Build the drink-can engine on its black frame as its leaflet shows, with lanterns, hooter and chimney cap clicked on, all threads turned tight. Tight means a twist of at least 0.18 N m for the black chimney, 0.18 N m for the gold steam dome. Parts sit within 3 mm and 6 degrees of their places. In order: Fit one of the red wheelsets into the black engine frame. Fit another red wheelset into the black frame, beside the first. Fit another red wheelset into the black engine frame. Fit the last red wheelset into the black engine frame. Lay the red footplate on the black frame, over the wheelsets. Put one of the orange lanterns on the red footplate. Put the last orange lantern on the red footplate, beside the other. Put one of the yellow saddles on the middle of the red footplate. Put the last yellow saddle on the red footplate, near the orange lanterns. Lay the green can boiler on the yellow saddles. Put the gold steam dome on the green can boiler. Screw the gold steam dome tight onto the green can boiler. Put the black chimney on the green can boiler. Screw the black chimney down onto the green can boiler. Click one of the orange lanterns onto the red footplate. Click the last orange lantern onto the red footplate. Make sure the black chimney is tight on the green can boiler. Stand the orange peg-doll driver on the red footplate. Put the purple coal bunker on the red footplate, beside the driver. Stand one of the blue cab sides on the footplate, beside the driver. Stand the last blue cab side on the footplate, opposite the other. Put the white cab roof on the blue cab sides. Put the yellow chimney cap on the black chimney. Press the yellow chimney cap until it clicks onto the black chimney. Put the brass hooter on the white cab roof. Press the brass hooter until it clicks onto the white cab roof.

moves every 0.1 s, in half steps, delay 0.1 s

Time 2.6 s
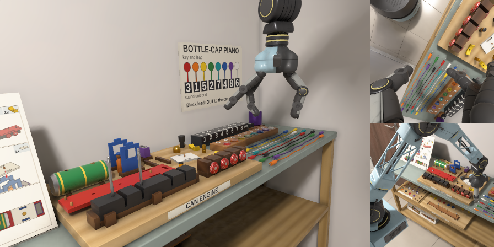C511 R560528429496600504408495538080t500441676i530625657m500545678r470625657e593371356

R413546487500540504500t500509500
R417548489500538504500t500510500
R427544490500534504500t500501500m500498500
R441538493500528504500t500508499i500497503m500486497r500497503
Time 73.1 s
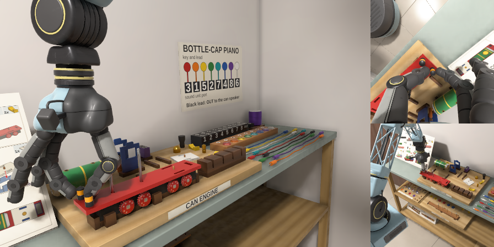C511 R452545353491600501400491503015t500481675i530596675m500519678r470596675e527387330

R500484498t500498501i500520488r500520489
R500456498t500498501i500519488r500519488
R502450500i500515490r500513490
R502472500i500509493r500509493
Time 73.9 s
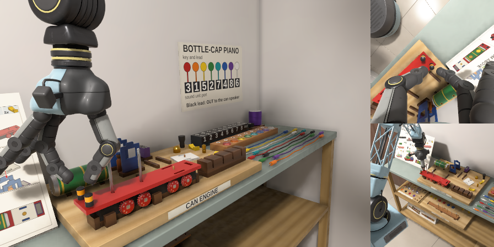C511 R452538353491600501400491503019t500478676i530623659m500520678r470623659e530382328

R508444501500510500500t500492500i500503497m500508500
R525426514500524502500t500489500m500510500
R547436532498540502500t500488500m500511500
R563460555498554502500t500489500m500510500r500504496
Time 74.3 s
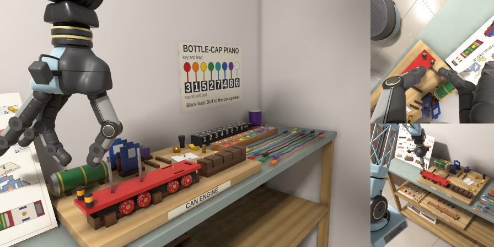C511 R454528354491600502401490512032t500471676i530622659m500527678r470622660e535376325

R570480573498562504500t500493500
R573496580498566504500
R573508584496564504500r500503497
R569518587497562506500
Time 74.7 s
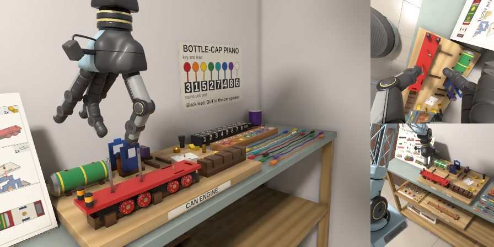C511 R468522368489599505416488553052t500462676i530622659m500536678r470622660e543370324

R569522587498560506500r500503497
R567524587498560506500
R565528585498558506500
R565532587497556508500r500503497
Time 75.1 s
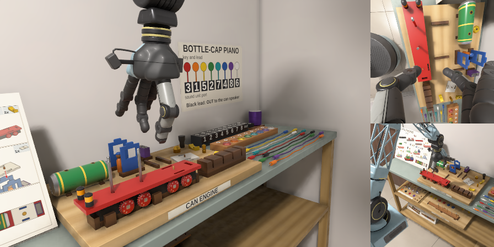C511 R483527387487599508449486585052t500461676i530622659m500537678r470621660e547371330

R563532585497556508500
R565534585497556508500
R563536583497556508500r500503497
R565538583497556510500
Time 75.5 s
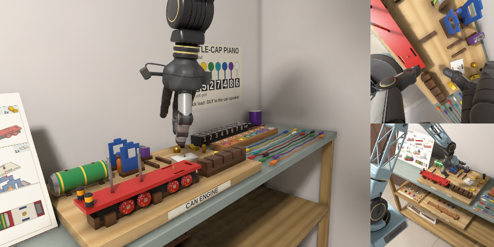C511 R496534405485598511490488599052t500461676i530622659m500537678r470620661e549376340

R563540581497554510500r500503497
R563542581497554510500r500503497
R563544579497552510500r500506495
R560542571497548510500
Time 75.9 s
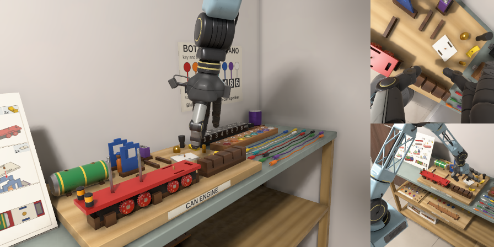C511 R510542423483598514531492595052t500461676i530622659m500537678r470618663e553383351

R551538556497538508500r500505496
R531526538498526506500r500503497
R513512517
hold
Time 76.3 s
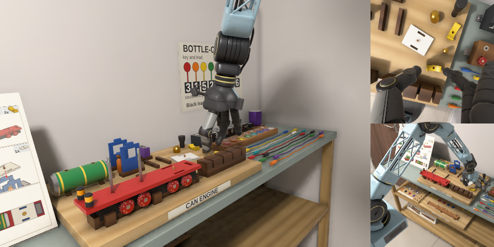C511 R520550436481597516557497582052t500461676i530622659m500537678r470623658e557390361

hold
R500500498
R500506498
R500518496
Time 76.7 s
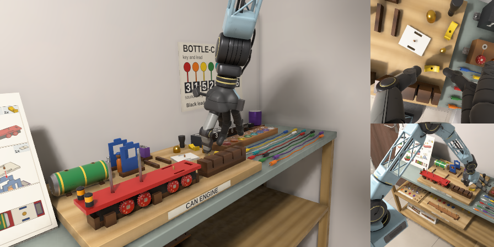C511 R520551436481597517558497581052t500461676i530622659m500537678r470625657e558390362

R500526498
R500524500
R500518500
R500516498
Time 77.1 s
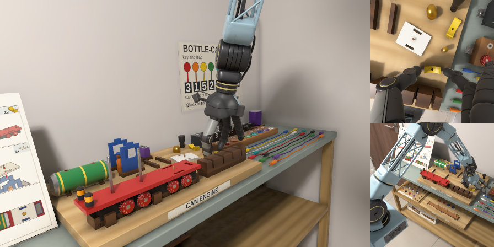C511 R520555436481597517558497581052t500461676i530622659m500537678r470625657e557393364

R500512500
hold
hold
Rt500501500i500503497m500499500
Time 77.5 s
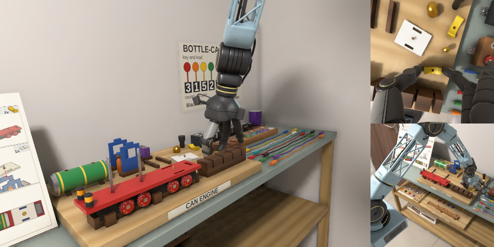C511 R520557436481597516558498581052t500461676i530622659m500537678r470625657e558394365

Rt500505500m500495500
Rt500508500m500492500
Rt500506500i500503497m500496500
Rm500496500
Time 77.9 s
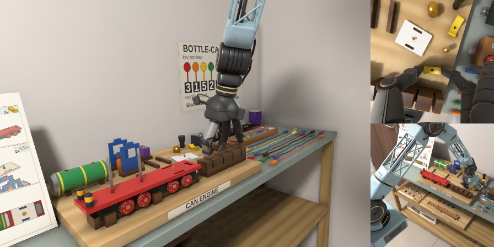C511 R520557435481597516558498582045t500463676i530621660m500531678r470625657e558394365

Rt500505500m500496500
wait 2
Rt500502500
Rt500505499i500502498m500494499r500497503
Rt500508498i500498502m500490497r500493506
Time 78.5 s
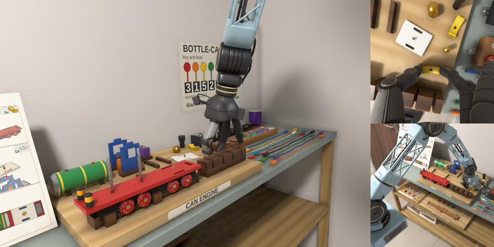C511 R520557435481597516558498582042t500463676i530621660m500528678r470625657e558394365

R502506502t500509498i500494505m500490497r500493506
R502502502t500510498i500492506m500490497r500492506
R502482502502502498500i500492506m500491498r500492506
R498460496502504498500i500494504r500492506
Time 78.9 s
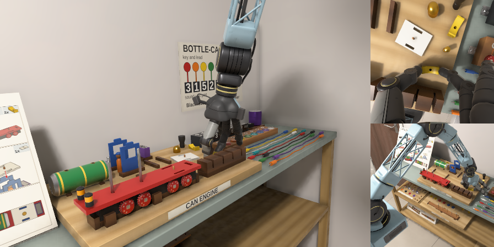C511 R520557436481597516558498581039t500463676i530615665m500526677r470617663e558394365

R484440477498516498500t500509498i500495504m500490497r500492505
R471432460496530496500i500495503m500490497r500492505
R464442449494536497500i500495503m500489497r500492505
R462454447496538496500r500492505
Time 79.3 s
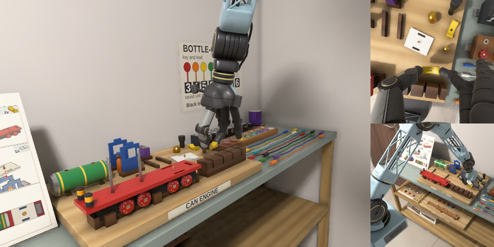C511 R518546431484597517567499574039t500465676i530608670m500527678r470607670e552387355

R464464449496540494500i500496502r500494503
R462468447496540494500
R459472443496542496500i500497502
R461474445496542496500i500496502r500497501
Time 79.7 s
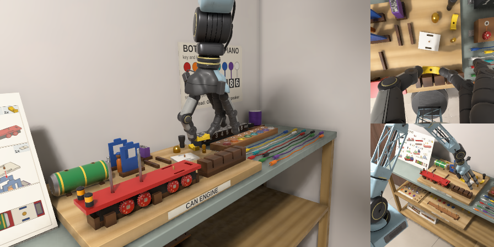C511 R510537420490598517586500552039t500465676i530602673m500527678r470599675e538382337

R461478445498542496500
R459480443498542496500i500499500r500496501
R459480441498544496500i500499500
R459480441500544494500i500498501
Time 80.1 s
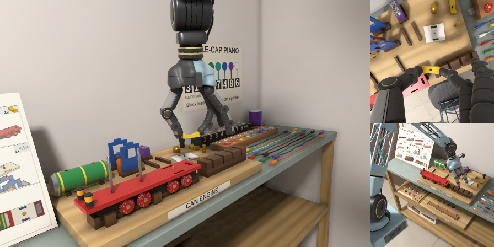C511 R502532408497599517598499522039t500465676i530599675m500527678r470595676e526382319

R455484439502544494500
R455484437502546496500i500497501
R453484436502550496500
R452484432504552496500
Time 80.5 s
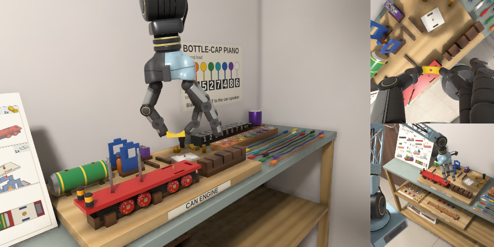C511 R492528395505599516599497488039t500465676i530597676m500527678r470594676e515385300

R448488426506556496500
R445490422508560495500
R446492426508556495500
R452498434508548495500
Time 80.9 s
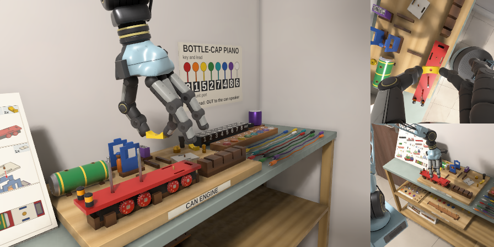C511 R482525379514598516586497448039t500465676i530595676m500527678r470594676e505393278

R468502452506536496500
R486502479
R498502496500504498500
Rt500507498i500499500m500491497
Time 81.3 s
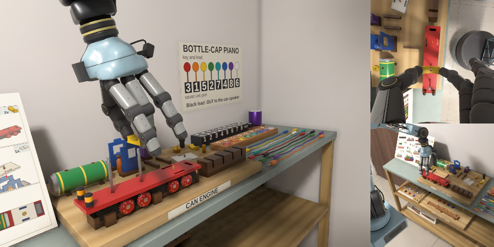C511 R475524369520597516569498428039t500465676i530595676m500527678r470594676e500401266

Rt500505499i500501500m500495498r500502500
R500502500500500502500t500504500i500505498m500496499r500506498
R500510500502502502500i500508496r500508496e493512491
R500512500502502502500t500504499i500507496m500493498r500507496e489520485
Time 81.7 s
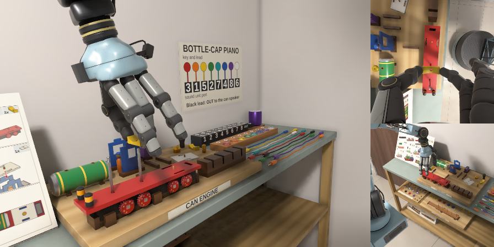C511 R475525369520597516569498427040t500465676i530597675m500528678r470597675e500401266

R500508498t500503499i500506497m500494498r500506497e493514491
Ri500504498r500504498e500502496
Ri500503498r500503498
R500500500t500505499i500501499m500494499r500501499
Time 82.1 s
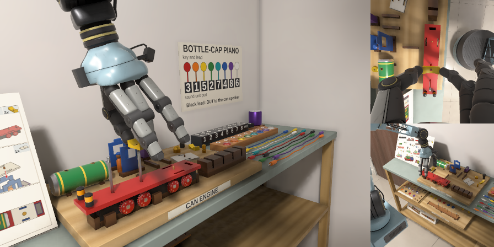C511 R475526369520597517568499427040t500464676i530605671m500527678r470605671e499404264

Rt500506498i500498501m500492498r500498501
R502502500502500502500t500507499i500494503m500491498r500494503
R502504500t500508498i500492504m500489497r500493504
R500506500i500493504m500488496r500493504
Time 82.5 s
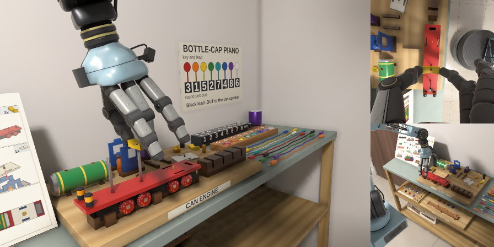C511 R475527369519597517568499427039t500465676i530604672m500527678r470604672e499404264

R500508500t500505499i500495503m500492498r500495503
R500510500t500503499i500500501m500495499r500499500
R502510500i500505498r500505498
Ri500507496r500507496
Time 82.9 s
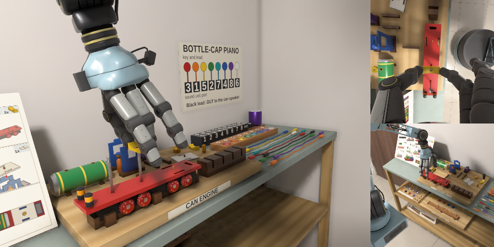C511 R475528368519597518568500427040t500465676i530597675m500528678r470597675e498404264

Rt500505499m500493498r500506497
Ri500502499m500492498r500501499
Rt500506499i500497501m500491498r500497501
R500508500t500507499i500495503m500489497r500495503
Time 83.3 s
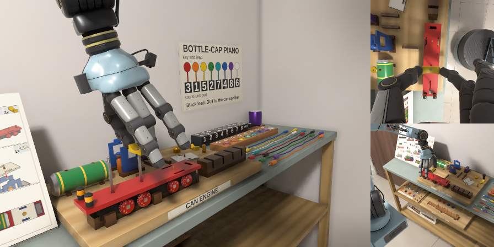C511 R475529369519597518568500427040t500465676i530604672m500527678r470603672e498405264

R500526500t500508498i500495502m500488496r500495503
R500542500t500506499i500495502m500492498r500495502
R500546500498500500500t500503500i500499500m500495499r500499500
R500542500i500505498r500505498
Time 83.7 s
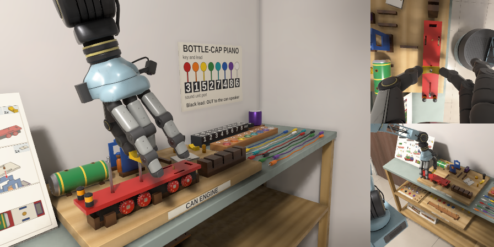C511 R475534368519597517568500427039t500465676i530597675m500527678r470597675e497407265

R500540500498502500500t500504499i500507496r500508496
R500534500i500507496r500507496
R500524500
R500512500
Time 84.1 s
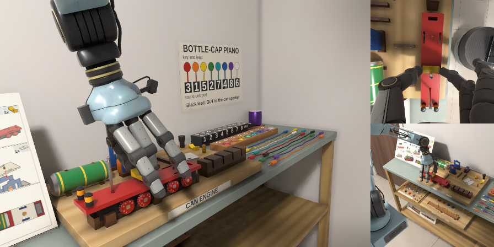C511 R474543368520597516567498426040t500464676i530603672m500527678r470603672e494412268

hold
Ri500502499r500502499
hold
hold
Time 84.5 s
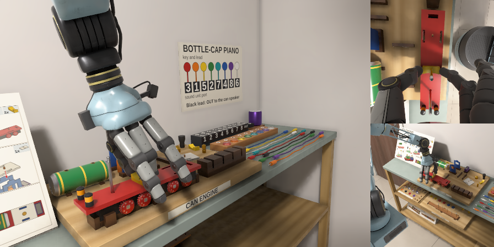C511 R474544368519597516568499426040t500465676i530606670m500528678r470606670e493413268

Rt500502500m500497499
Rt500501500i500499500m500499500r500499500
Rt500499500m500501500
hold
Rt500499500m500501500
Rt500498500m500501500
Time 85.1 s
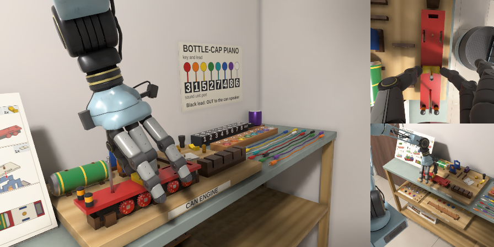C511 R474544368519597516568499426042t500464676i530606670m500529678r470606670e493413268

Rt500495500m500504500
Rt500493500i500508495m500510500r500508495
Rt500495500i500514491r500510493
Rt500498500i500514491r500511493
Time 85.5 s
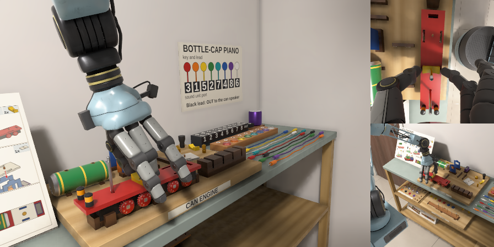C511 R474544368519597516568499426050t500460676i530607669m500533678r470608669e493413268

Ri500511492r500508494
Rt500501500r500506496
R502488500i500503497r500506495
R502460500i500502498
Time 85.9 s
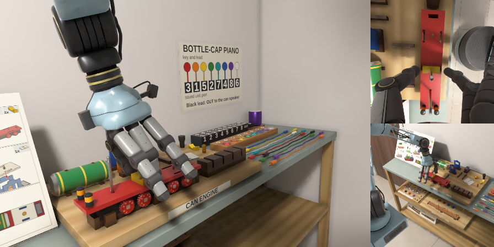C511 R474544368519597516568499426058t500458676i530623659m500539678r470619661e493413268

R500450500r500503497
R500468500
hold
Rr500501500
